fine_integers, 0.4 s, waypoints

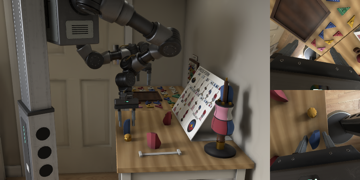R 245 -216 47, -10 -24 -97, -92 39 0, 50. L 571 134 141, 0 0 -100, 0 -100 0, 110. Base. Camera -397 -1294 556, 52 81 -26, 84 -53 1
24491,-21614,4651,16078,-24320,2138,5039,57069,13450,14138,31400,-5,2,11000,0,0,0

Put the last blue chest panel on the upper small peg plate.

24478,-21597,4665,16077,-24323,2135,2632,57069,13438,14144,31399,-5,6,11000,0,-8,-4
